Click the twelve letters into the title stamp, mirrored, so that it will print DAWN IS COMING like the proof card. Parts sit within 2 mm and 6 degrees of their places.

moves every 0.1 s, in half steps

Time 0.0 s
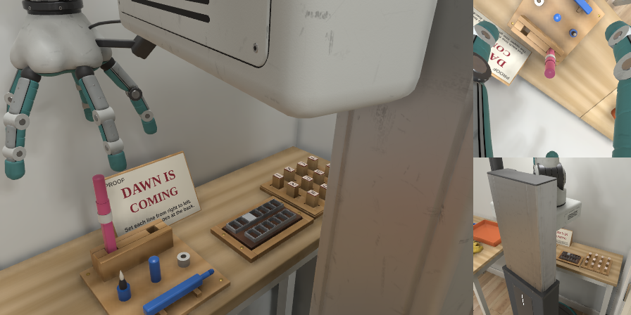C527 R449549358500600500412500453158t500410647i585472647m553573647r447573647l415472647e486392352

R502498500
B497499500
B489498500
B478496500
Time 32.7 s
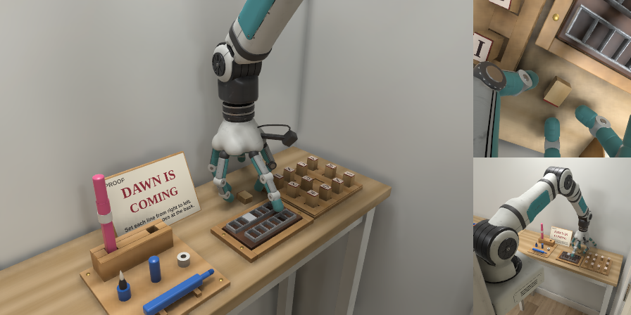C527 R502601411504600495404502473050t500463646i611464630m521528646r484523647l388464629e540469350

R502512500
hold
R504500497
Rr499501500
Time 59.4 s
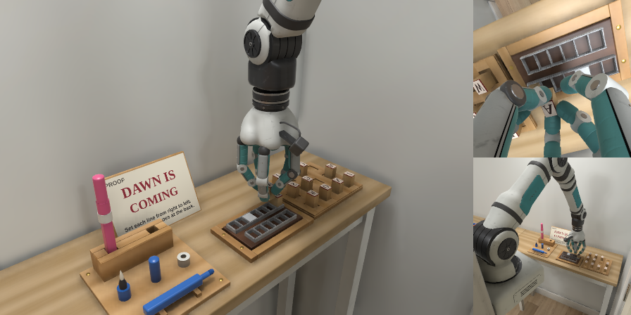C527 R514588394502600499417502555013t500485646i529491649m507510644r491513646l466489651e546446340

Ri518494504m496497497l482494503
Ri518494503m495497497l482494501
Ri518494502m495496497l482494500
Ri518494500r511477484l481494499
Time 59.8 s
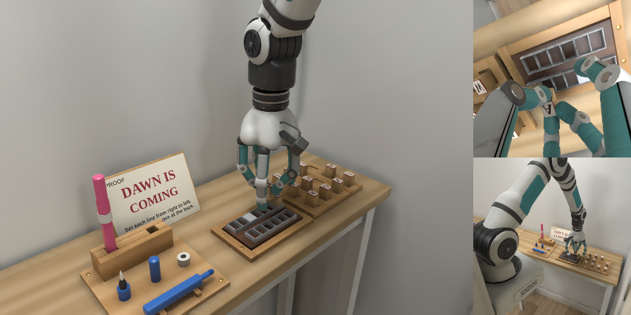C527 R514588394502600499417502555012t500485646i550484653m506509644r490513646l444481653e546446340

Ri518494499m496496498l482494498
Ri518494498m497496498l482494496
hold
hold
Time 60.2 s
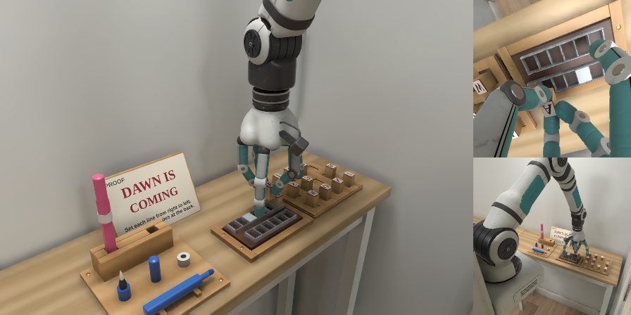C527 R514588394502600499417502555012t500485646i569478651m506509644r490513646l424475650e546446340

hold
hold
R504498499
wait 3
Ri518494494m501501499l483495492
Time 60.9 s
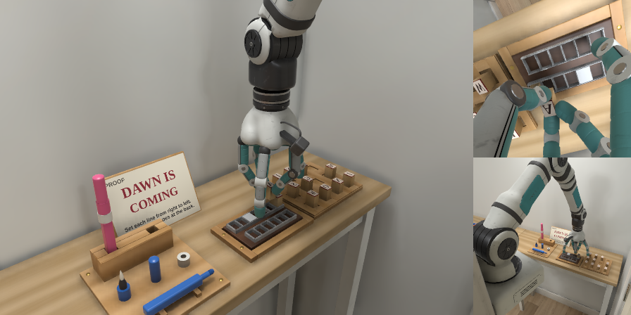C527 R514588394502600499417502555012t500485647i570477651m506509644r490513646l423474649e546446340

hold
Ri518494493l483495492
Ri517494491l484495490
Ri516494490m498499499l484495489
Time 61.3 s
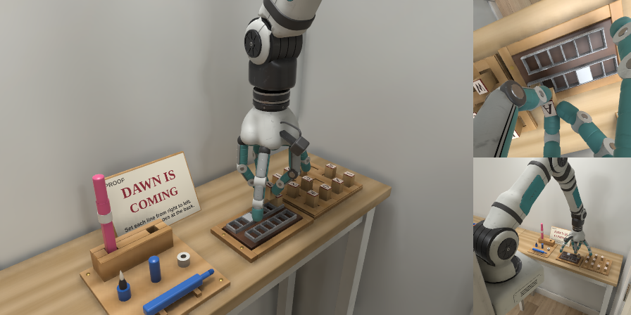C527 R514588394502600499417502555013t500485647i592470643m508510644r490513646l403468640e546446340

Ri515495490m497498500l486495489
Ri513496490m497497500
Ri510497492m496497500
Rm496497499
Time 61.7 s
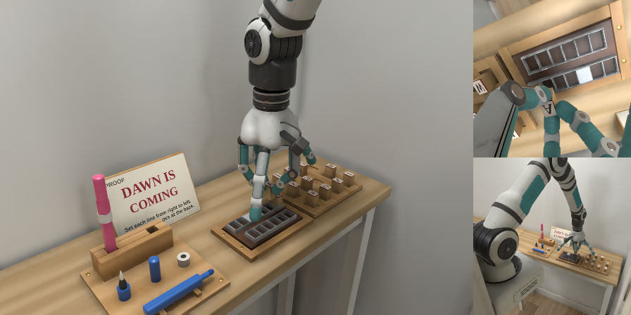C527 R514588394502600499417502555012t500485647i609465632m506509645r490513646l391464631e546446340

hold
hold
R504510499500490502500
R506522501498480502500
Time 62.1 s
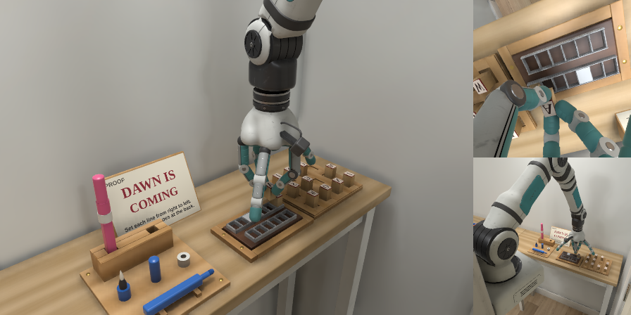C527 R514589394502600499415502553012t500485647i611464629m506509645r490513646l391464631e546447341

R506522501498484502500
R502516500
R502512498
R502510498
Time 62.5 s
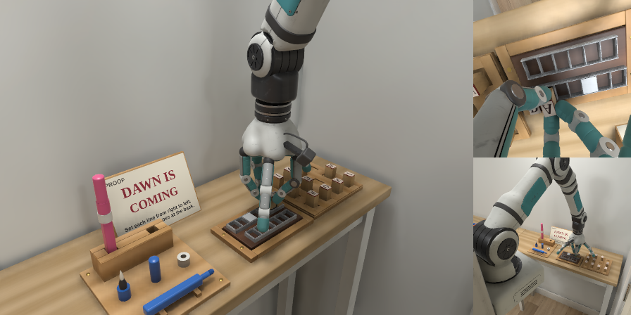C527 R514594394501600499411501546012t500485647i611464629m506509645r490513646l391464631e546449343

R502510500
R502512500
R502516500
R502518498
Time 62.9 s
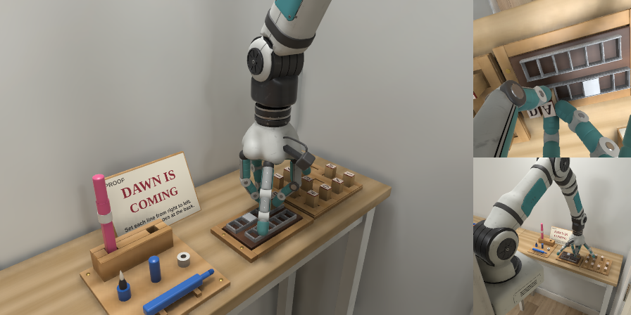C527 R514595395501600499411501546012t500485647i611464629m506508645r490513646l391464631e545451343

R502514498
hold
R502504498
R502500498
R502500498
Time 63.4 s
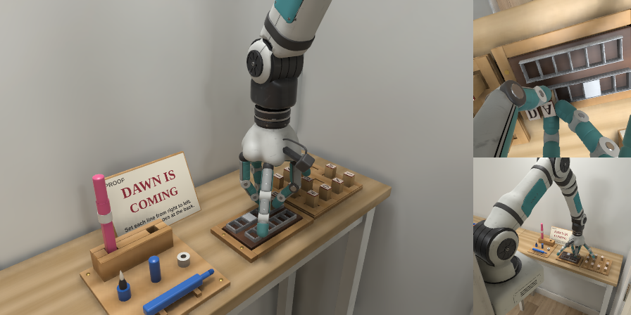C527 R514596394501600499411501546012t500485647i611464629m506508645r490513646l391464631e545451343

hold
hold
Rt500489499i494502505m505506500r496506500l499500499
Rt500490498i487504510
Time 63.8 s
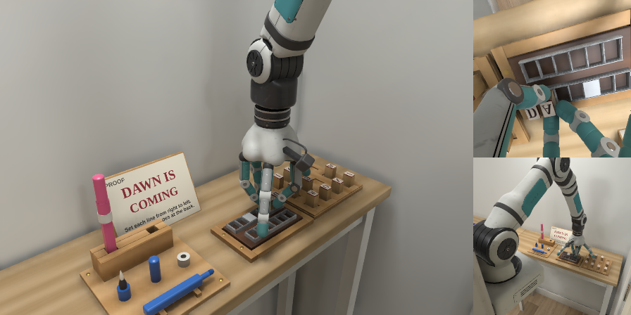C527 R514596394501600499411501546017t500481645i609465632m508510645r489514646l391464631e545451343

Rt500489498i487504510m505506500r496506500
Rt500493500m504506500r497505500
Rt500499502m504505501r500500501
Rt500502502m502504501r502498501
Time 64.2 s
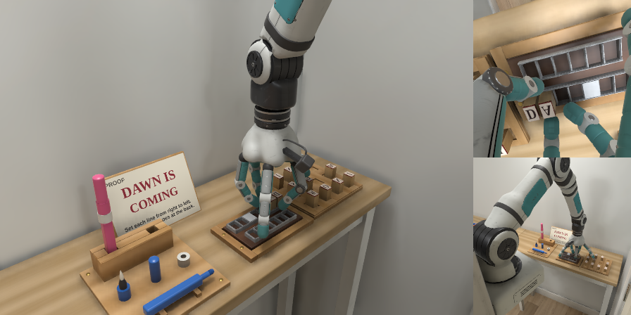C527 R514596394501600499411501546032t500473646i598468640m513517645r486519646l391464631e545451343

Rt500503501m501502501
hold
Rm500500501
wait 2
R504472499t500498500i485505506m502503500r497505500l528509515
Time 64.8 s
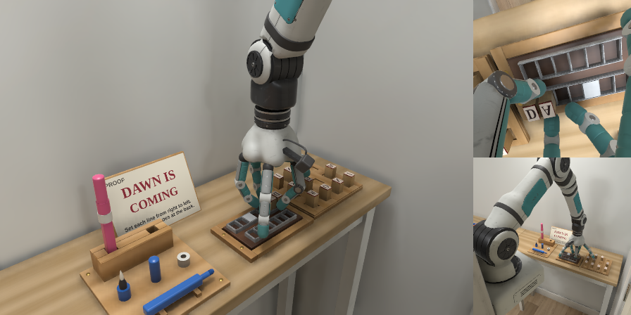C527 R514596394501600499411501546029t500475646i598468640m513518647r487516647l391464631e545451343

R510450501502502500500i481506507l531510516
R539452506i481506505l529510512
R568468512500502502500i486505502l518506504
R567484515i489504500l513504501
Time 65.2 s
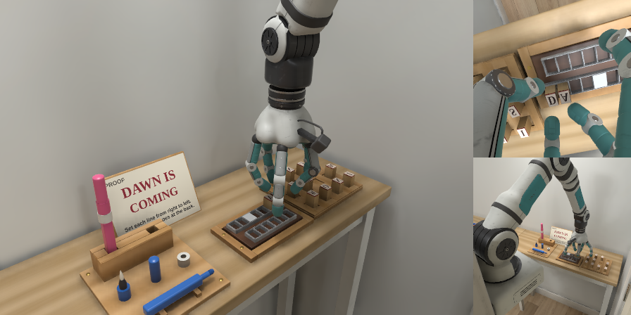C527 R522587396500600500412500548036t500473646i576475647m515521647r485521647l424475646e551444341

R548494511i489504500l511504500
R535500507i490503500l511504500
R533502505i489503500l511504500
R535506505502502500500i489503500l511503500
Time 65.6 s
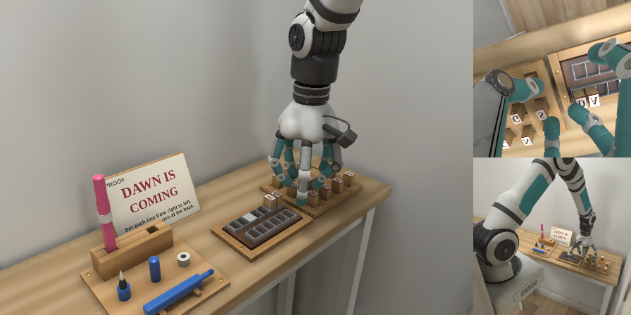C527 R531587398500600499412500548037t500473646i563479647m515521647r484521647l438480647e556443342

R533510505i489504500l511503500
R527514504i489504500l511503500
R519516503i489504500l511504500
R510516501i489503500l511504500
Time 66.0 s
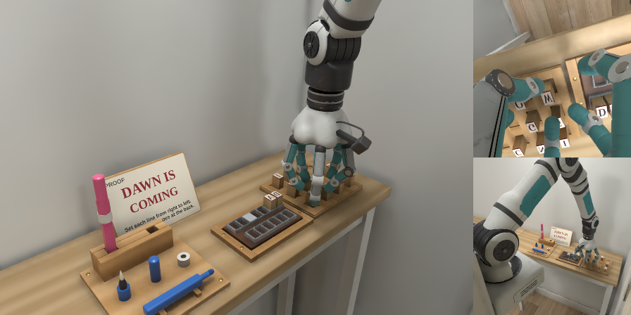C527 R536590399500600500413500549037t500473646i550484647m515521647r484521647l451484647e558444344

R506512499500502500500i489503500l511504500
R504506499i489504500l511504500
Ri489504500l511504500
Ri489504500l511504500
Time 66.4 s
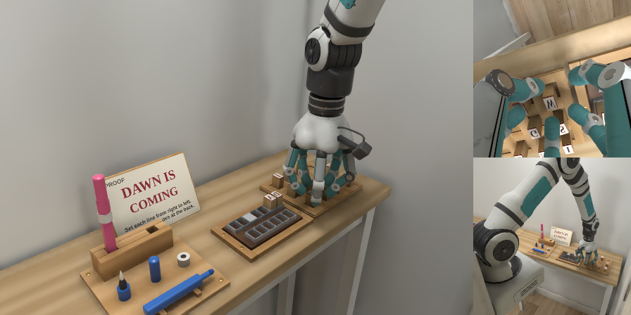C527 R537592399500600500413500549037t500473646i537488647m515521647r484521647l464489647e558445345

Ri489504500l511503500
R500500500t500504499i496501498m496495498r504494497l504501498
R497506505t500501500i499500500m499499500r501498500l501500500
R493512507t500503500i498501500m498497500r503497500l502501500
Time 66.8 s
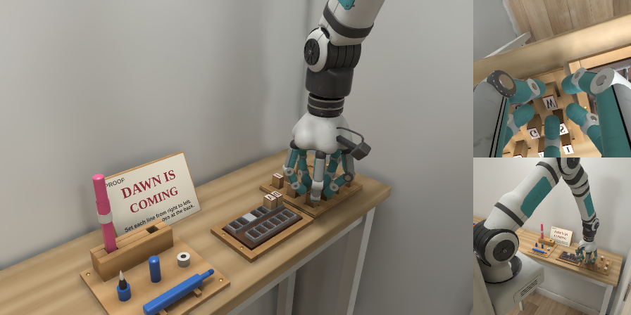C527 R536593400500600500413500549031t500476646i529491646m514519646r487518646l472491646e558446346

R495520505500498500500t500505501i494502501m497496501r503496501l506502501
R498522500t500509500i491503500m495493500r505493500l509503500
R502514498t500510500i489503500m497496500r503496500l511503500
Rt500505500i489504500m497495500r503496500l511503500
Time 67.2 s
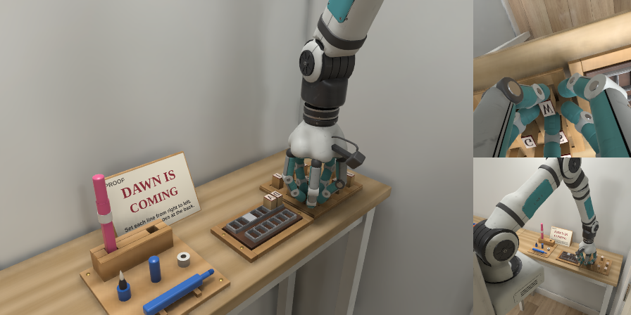C527 R535597400500600500413500549019t500483647i521493647m510514647r490515647l480494647e556449348

Rt500499500i494502500m497496500r500499500l505502500
R502496500i494502499m498497500r500499499l500500499
R502486500t500512494i487504492m492489492r509486491l515505491
R502472500t500523487i476508482m485480482r516476481l526509482
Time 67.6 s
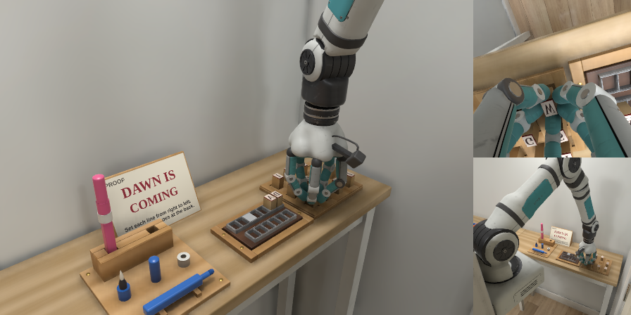C527 R536596401500600500413500549014t500484647i512496646m507510646r491514647l484495646e557449347

R502460498500502500500t500524486i476508481m485479480r517475479l528509480
R495454495t500518490i483505488m489485487r513479485l522506486
R470462488500502500500t500516490i484504489r512479485
R442476478i485504490m489486488r511479486l520505487
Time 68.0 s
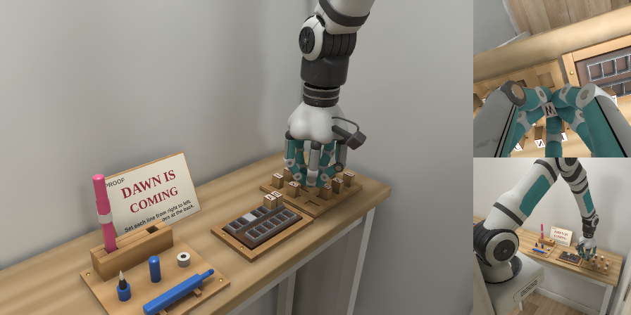C527 R533588399500600500413500550012t500485646i510497644m507509645r492514646l485496646e557443343

R425488472500502498500t500516491i486504491m490487489r510480487l520505488
R423494469500504498500
R433500471l519505488
R447502479498502500500i487504491m490488490
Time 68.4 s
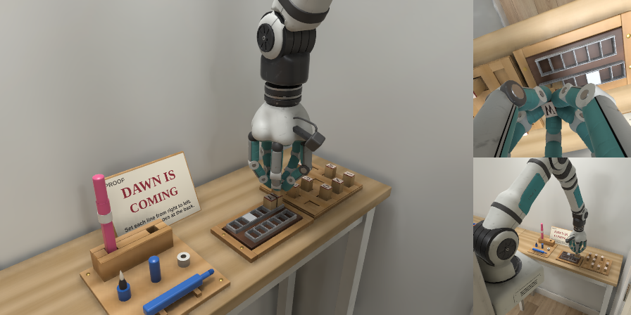C527 R517586393502600500414501551012t500485647i511497644m507509645r492514646l485495646e548443339

R464506485
R479510491500502500500t500516491i488503492m491488491r509481488l519505489
R491506495
Rt500515491m491489491l518505489
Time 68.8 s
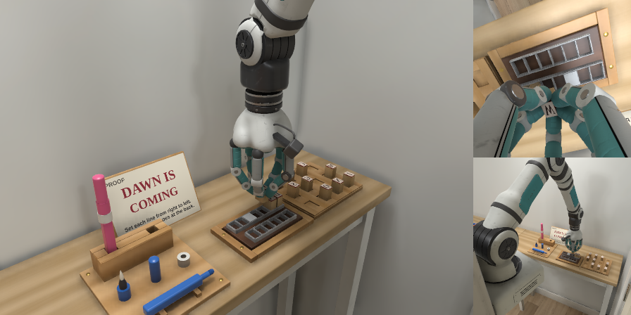C527 R511588391502600499415502553012t500485647i511497644m507509645r492514646l485495646e544445339

hold
R504498499i488503493l518504489
Ri506498499m497497500l499499498
Ri507498500m495494499l493498500
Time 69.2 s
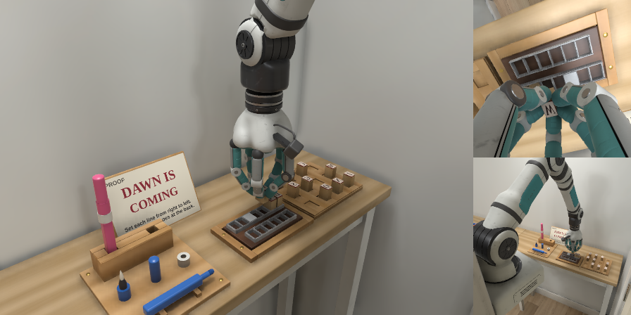C527 R511588391502600499415502553013t500485647i513496644m507509646r492514646l484495646e544445339

Ri507498500l486495504
Ri517495507m494495499l483495506
Ri517495506m493495498l483495505
Ri517494506m492495497l482494504
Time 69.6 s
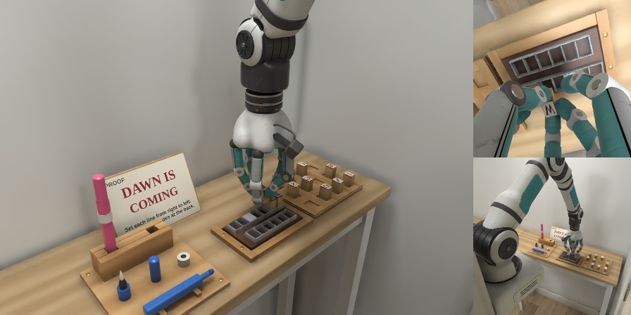C527 R511588391502600499415502553012t500485647i530491649m507508648r491514647l466489651e544445339

Ri518494504m491495495l482494503
Ri518494502m493499496l482494501
Ri518494501m496502498r512482487l482494500
Ri518494500m498504499l482494499
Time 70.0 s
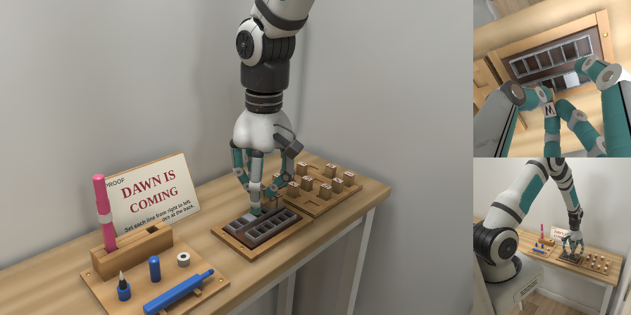C527 R511588391502600499415502553013t500486646i551484653m507509648r491514647l443482654e544445339

Rt500514492i518494499m498504499l482494498
Ri518494498m497502498l482494497
hold
Ri507497496m498495499l492497496
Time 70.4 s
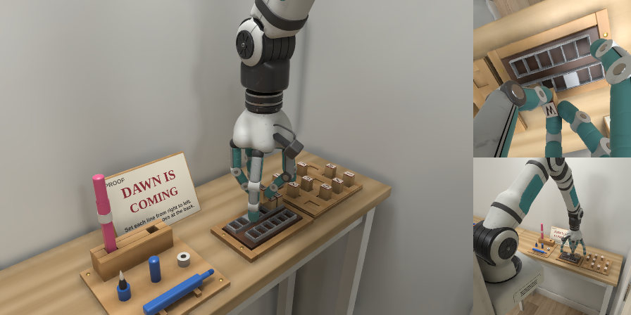C527 R511588391502600499415502553014t500486646i570478651m507512647r492515647l424475651e544445339

Ri518494494m497492498l487496494
Ri518494494m498492499l484495493
Ri517494494m496492498l483494492
Ri517494492m494492496l483494491
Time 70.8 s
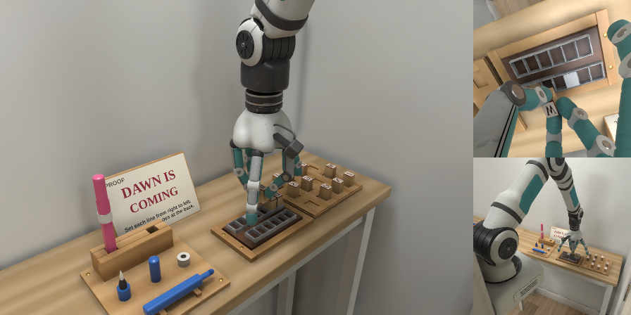C527 R511588391502600499415502553012t500486646i589471644m509507649r492515647l407470643e544445339

Ri517494491m491493494l485495491
Ri516495490m491498496l487496491
Ri513496490m492502497l491497492
Ri509497492m493506498l493498493
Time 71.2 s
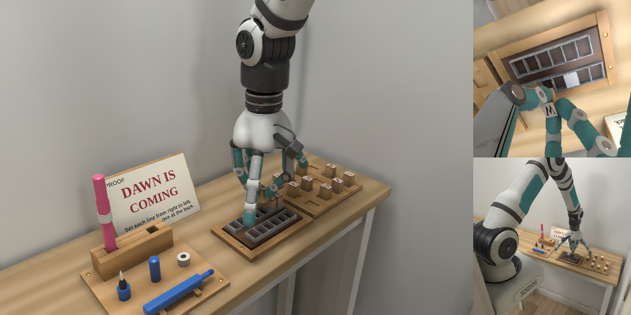C527 R511588391502600499415502553012t500486646i608465633m507508648r492515647l392465633e544445339

Rm493508499
hold
hold
R506512501503496504500
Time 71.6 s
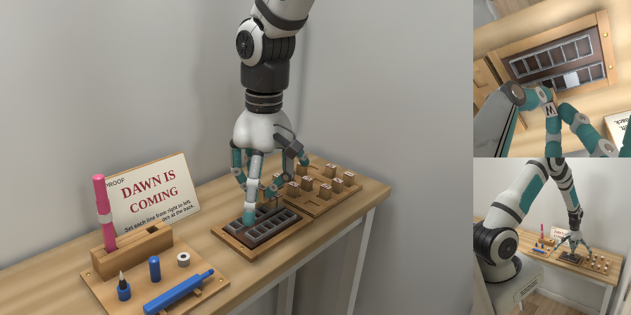C527 R511588391502600500415501552016t500486646i610464630m505516649r492515647l390464631e544445339

R508524503503494508500
R508524501
R504516499
R502510500
